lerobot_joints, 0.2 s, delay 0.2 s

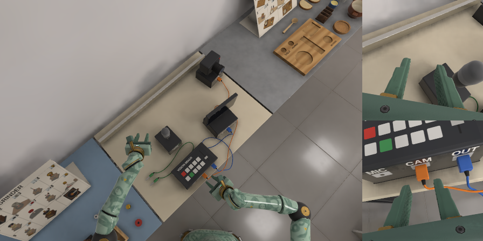R joints 87 18 -80 108 -151 81 20, 521 69 927, 42 47 -77, 73 -68 -1, 33. L joints 135 57 -121 82 96 -51 -134, 704 419 1093, 78 2 -62, 3 -100 1, 36. Torso joints 245. Base. Camera 427 175 2129, 33 5 -94, 5 -100 -4
{"right_j1.pos": 87.4, "right_j2.pos": 18.3, "right_j3.pos": -80.4, "right_j4.pos": 107.9, "right_j5.pos": -150.7, "right_j6.pos": 81.3, "right_j7.pos": 20.1, "right_grip.pos": 30, "left_j1.pos": 135.2, "left_j2.pos": 57.0, "left_j3.pos": -121.1, "left_j4.pos": 82.4, "left_j5.pos": 96.0, "left_j6.pos": -50.8, "left_j7.pos": -133.6, "left_grip.pos": 33, "t1.pos": 244.5, "forward.pos": 0.0, "left.pos": 0.0, "turn_left.pos": 0.0}

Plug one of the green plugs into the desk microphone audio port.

{"right_j1.pos": 87.4, "right_j2.pos": 18.3, "right_j3.pos": -80.4, "right_j4.pos": 107.9, "right_j5.pos": -150.7, "right_j6.pos": 81.3, "right_j7.pos": 20.2, "right_grip.pos": 30, "left_j1.pos": 127.0, "left_j2.pos": 59.7, "left_j3.pos": -120.6, "left_j4.pos": 98.0, "left_j5.pos": 72.3, "left_j6.pos": -49.0, "left_j7.pos": -110.4, "left_grip.pos": 33, "t1.pos": 244.6, "forward.pos": 0.0, "left.pos": 0.1, "turn_left.pos": 0.0}
